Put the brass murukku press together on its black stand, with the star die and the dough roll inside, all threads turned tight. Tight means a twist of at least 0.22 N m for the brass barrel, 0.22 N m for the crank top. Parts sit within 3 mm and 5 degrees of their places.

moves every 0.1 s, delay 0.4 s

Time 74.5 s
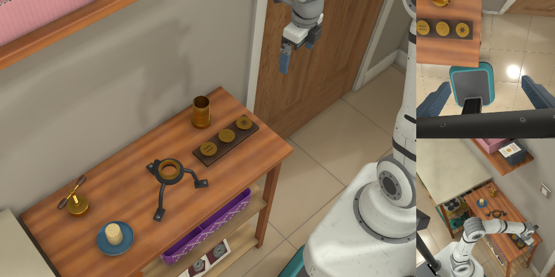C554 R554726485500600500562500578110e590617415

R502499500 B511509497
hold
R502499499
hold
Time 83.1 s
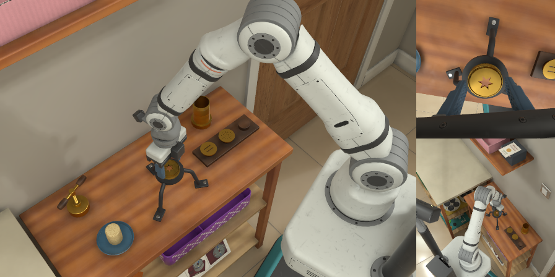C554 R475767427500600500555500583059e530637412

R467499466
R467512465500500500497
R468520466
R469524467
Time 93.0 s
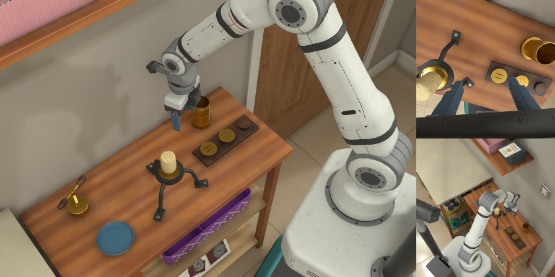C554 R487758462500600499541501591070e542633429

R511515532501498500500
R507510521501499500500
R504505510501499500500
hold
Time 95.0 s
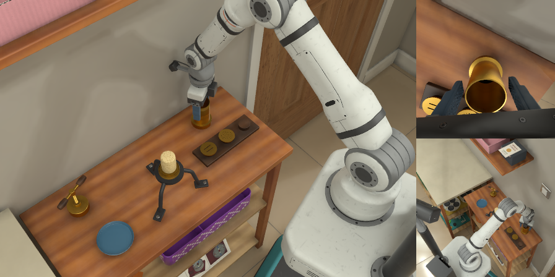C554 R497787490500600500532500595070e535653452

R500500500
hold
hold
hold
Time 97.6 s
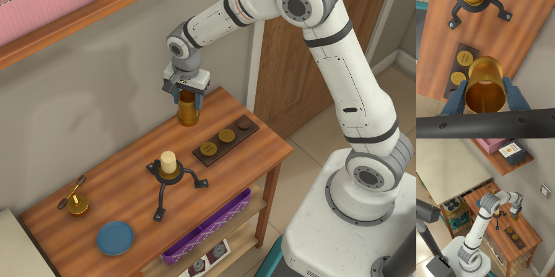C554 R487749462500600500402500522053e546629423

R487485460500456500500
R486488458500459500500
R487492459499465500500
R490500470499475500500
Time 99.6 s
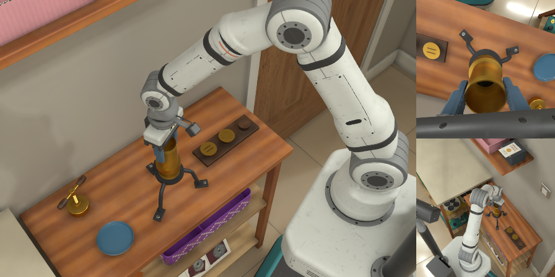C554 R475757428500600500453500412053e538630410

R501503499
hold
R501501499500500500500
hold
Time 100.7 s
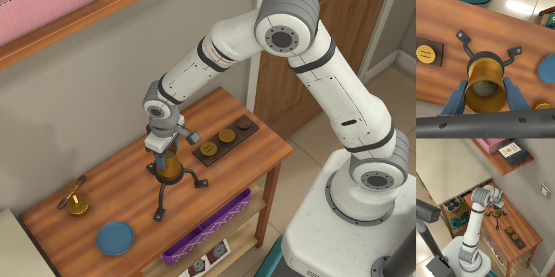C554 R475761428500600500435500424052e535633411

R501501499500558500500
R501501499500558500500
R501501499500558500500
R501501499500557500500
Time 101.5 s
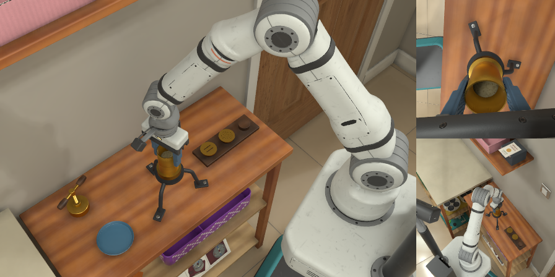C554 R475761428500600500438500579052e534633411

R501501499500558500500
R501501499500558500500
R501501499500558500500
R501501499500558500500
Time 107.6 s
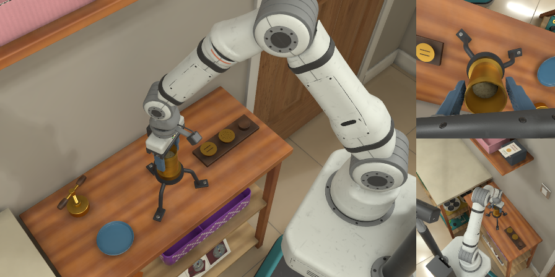C554 R475762428500600500454500411053e534633411

R500500500500535500500
R500500500500551500500
R500500500500556500500
R500500500500557500500
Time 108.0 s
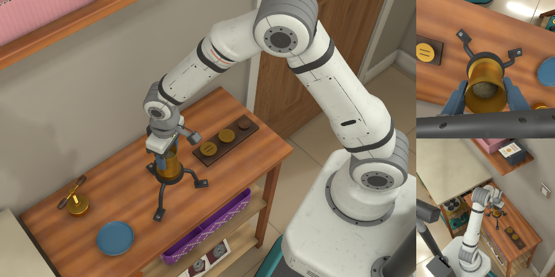C554 R475762428500600500453500412053e534633411

R500500500500557500500
R501500500500558500500
R501500500500558500500
R501500500500557500500
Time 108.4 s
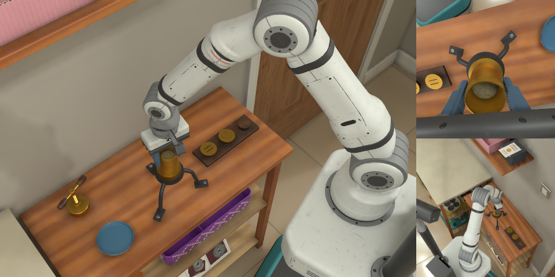C554 R475762428500600500403500476053e534633411

R501500500500557500500
R501500500500557500500
R501500500500557500500
R501500500500557500500
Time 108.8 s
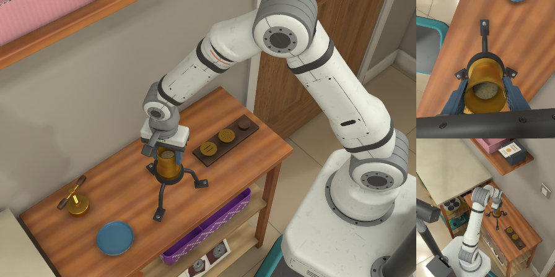C554 R475762428500600500412500547053e534633411

R502500499500557500500
R502500499500557500500
R502500499500557500500
R502500499500558500500
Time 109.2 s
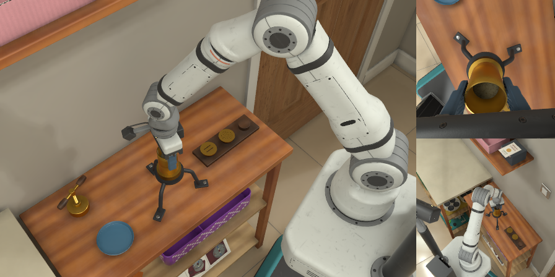C554 R475762428500600500476500597053e534633411

R501500499500558500500
R501500499500557500500
R501500499500557500500
R501500498500557500500
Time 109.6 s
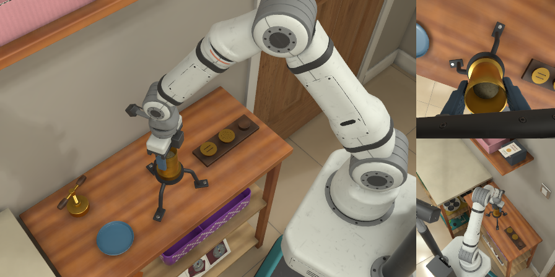C554 R475762428500600500556500583053e534633411

R501500498500557500500
R501500498500557500500
R501500498500557500500
R501500498500557500500
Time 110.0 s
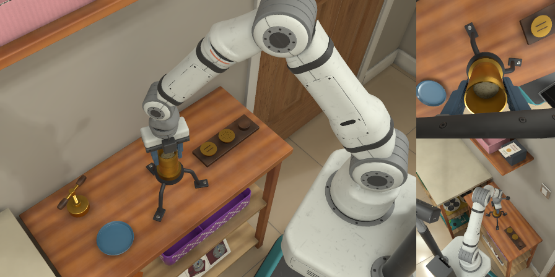C554 R475762428500600500599500514053e534633411

R500500499500557500500
R500500499500557500500
R500500499500558500500
R500500499500545500500
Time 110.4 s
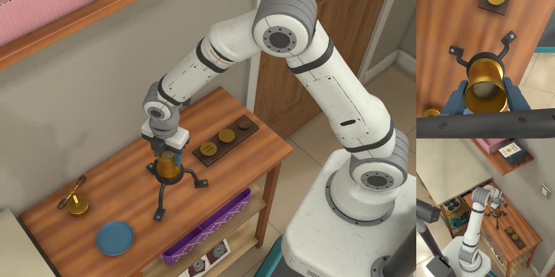C554 R475762428500600500570500428053e534633411

R500500499500522500500
R500500499500506500500
hold
hold
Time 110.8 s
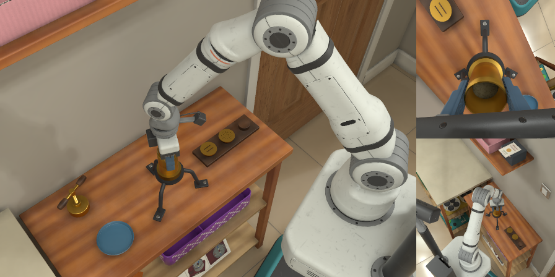C554 R475762428500600500500500400053e534633411

R500500499500500500510
R500500499500500500509
hold
hold
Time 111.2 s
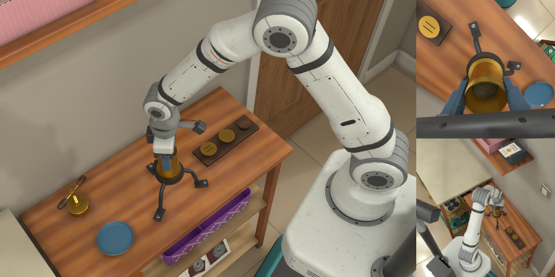C554 R475762428500600500494500400053e534633411

R500500500500488500500
R500500500500467500500
R500499500500452500500
R500499500500447500500
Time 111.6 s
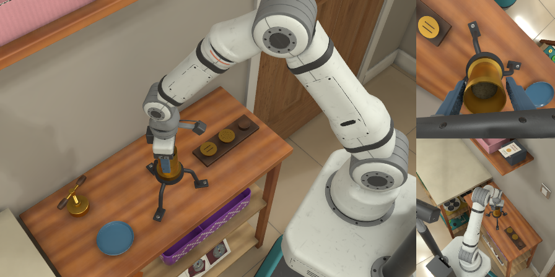C554 R475762428500600500494500400062e534633411

R500500500500446500500
R500500500500446500500
R500500500500447500500
R500499500500447500500
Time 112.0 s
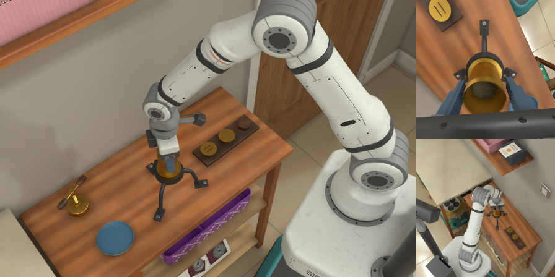C554 R475762428500600500543500410062e534633411

R501500500500458500500
R501500500500479500500
R500500500500494500500
hold
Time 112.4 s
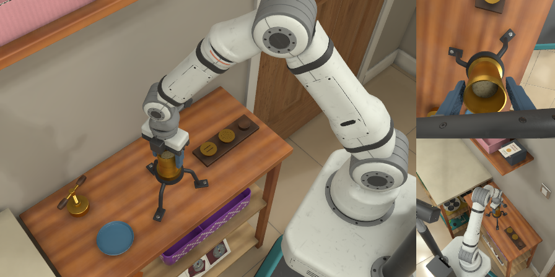C554 R475762428500600500597500475062e534633411

R500500500500500500482
hold
hold
hold
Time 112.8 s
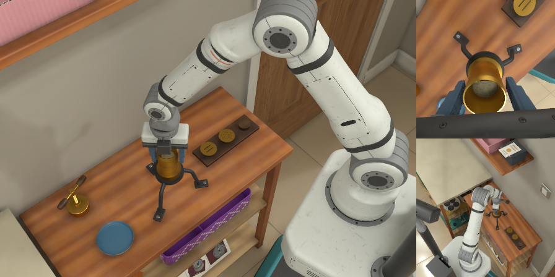C554 R475762428500600500600500495062e534633411

hold
hold
R501499500500512500500
R501500500500532500500
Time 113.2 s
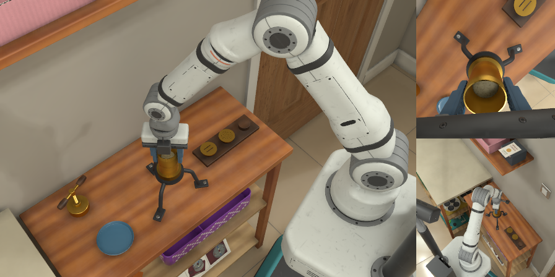C554 R475762428500600500600500495053e534633411

R501500500500546500500
R501500500500551500500
R501500500500546500500
R501500500500537500500
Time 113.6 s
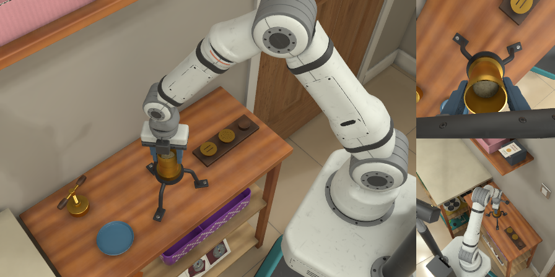C554 R475762428500600500597500474053e534633411

R501500500500532500500
R502500500500530500500
R501500499500523500500
R501499499500512500500
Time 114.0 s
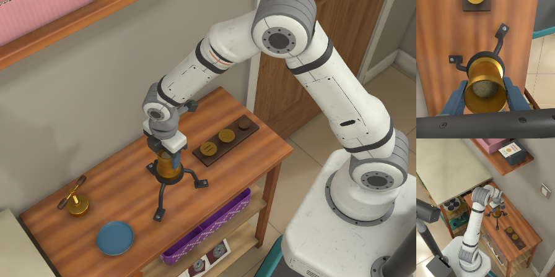C554 R475762428500600500563500422053e534633411

hold
hold
R501499499500509500500
R501499499500516500500
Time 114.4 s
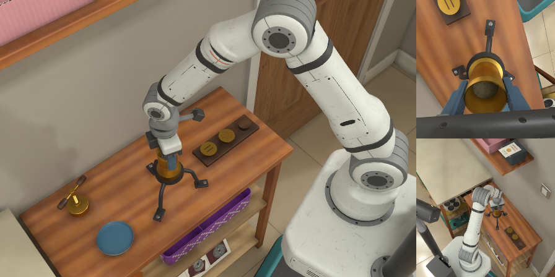C554 R475762428500600500537500407052e534633411

R501500499500514500500
hold
hold
R501500499500501500513
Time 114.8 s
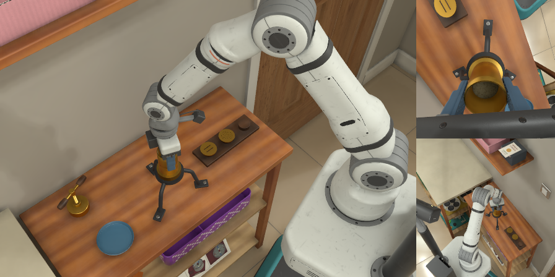C554 R475762428500600500527500404053e534633411

hold
hold
hold
hold
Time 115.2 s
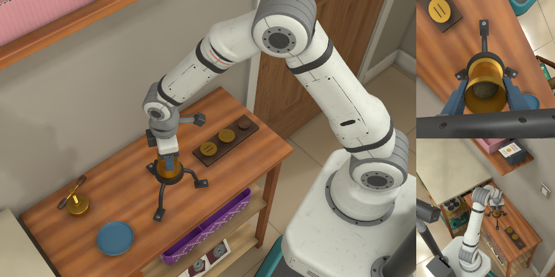C554 R475762428500600500522500402054e534633411

hold
R500488500500499500500
R499476500500496500496
R494464499500492500500
R487461497500489500489
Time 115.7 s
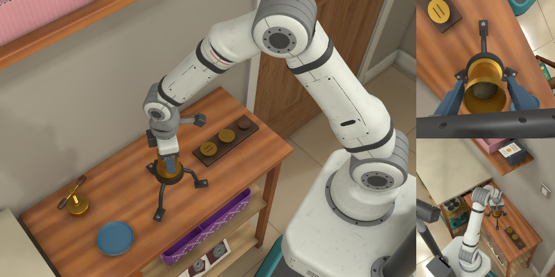C554 R476762428500600500522500402066e534633411

R472471494500487500500
R458486490500485500494
R450501489500483500500
R449509488500482500493
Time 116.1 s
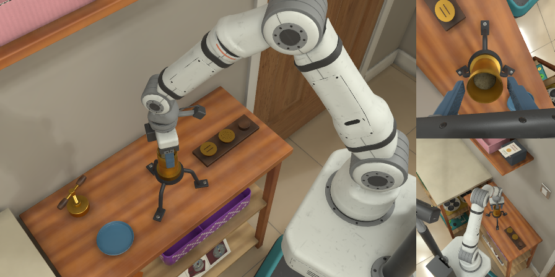C554 R474751427500600500529500404058e540629409

R451514489500482500500
R451517489500482500494
R452519489500482500500
R453520489500482501500
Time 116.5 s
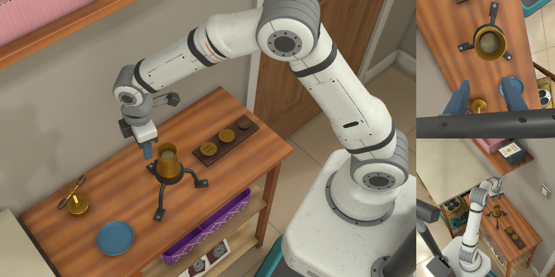C554 R456746423500600500550500414045e529636407

R454522489500483501500
R455524489500485501500
R457525490500487501500
R462524492499489501500
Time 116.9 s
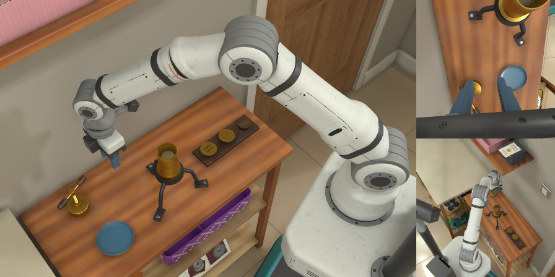C554 R436753419501600500571500430036e514652406

R473520494499493500500
R484515497500496500500
R493508499
hold
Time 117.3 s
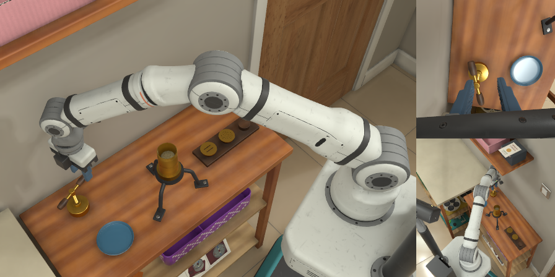C554 R415764414500600500586500448036e502673404

R500500500500500501500
hold
hold
R502509497
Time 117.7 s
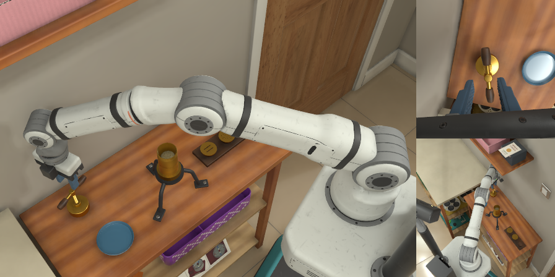C554 R411769413501600500588499452036e498681404

R502518494500499500500
R502523495
R500520498
R501515500
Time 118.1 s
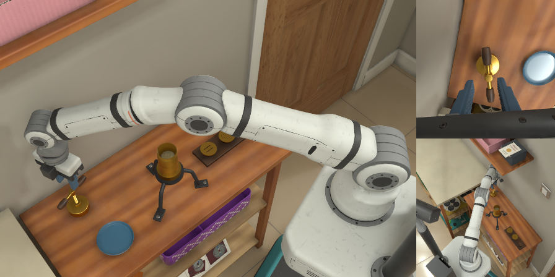C554 R411770413500600500588500452036e498681404

R500511500
R500505500
hold
hold
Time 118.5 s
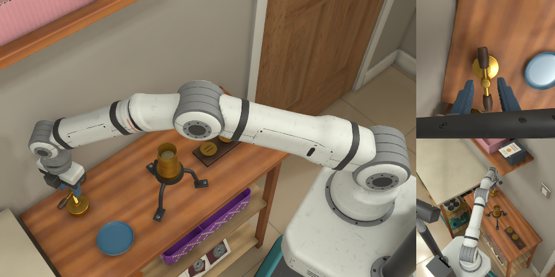C554 R412778412500600500588500453036e497685403

R500500500500500500472
R500500500
hold
hold
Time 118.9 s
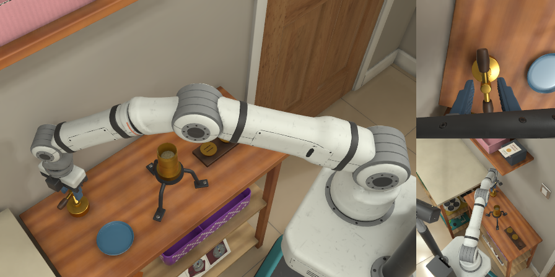C554 R412780412500600500588500453036e497685403

hold
hold
hold
hold
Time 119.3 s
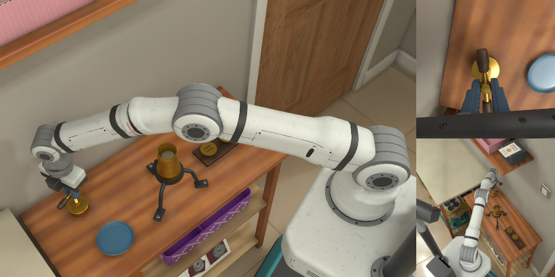C554 R412780412500600500588500453016e497686403

R501487500500496500500
R504474501500491500500
R511460503500481500500
R520453505500470500500
R527452507500461500500
R532455509500456500500
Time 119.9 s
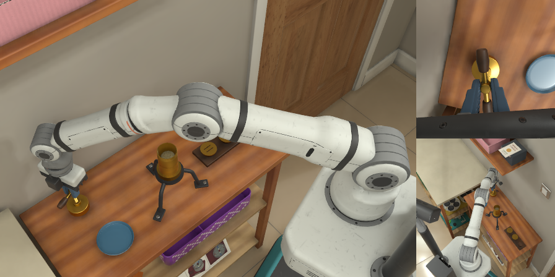C554 R412775412500600500591500458015e498682403

R534460509500454499500
R534463508500453499500
R534467508500452499500
R534469509500452500500
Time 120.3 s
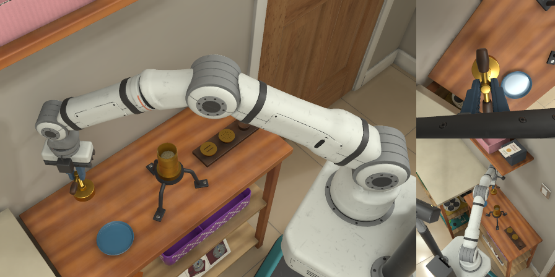C554 R423757415499600500600500509015e507661404

R535470510500453500500
R535471509500453500500
R537472509500453499500
R539473510500453499500
